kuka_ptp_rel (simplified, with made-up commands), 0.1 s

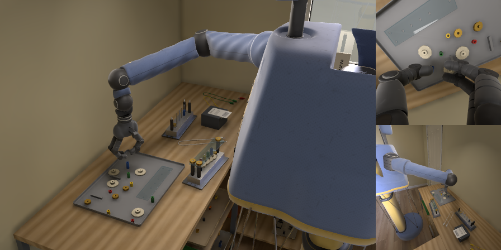R joints 75 41 -92 100 -81 -14 91, 729 -221 118, 0 0 -100, 54 84 0, 20, tips 0 -22 159, 15 21 160, -15 20 160. Torso joints 846. Base. Camera -69 1045 1127, 32 -80 -50, -93 -38 1

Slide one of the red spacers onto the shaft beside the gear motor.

PTP_REL {A1 1.79, A2 -2.88, A3 -3.14, A4 -0.88, A5 1.62, A6 0.95, A7 9.90}
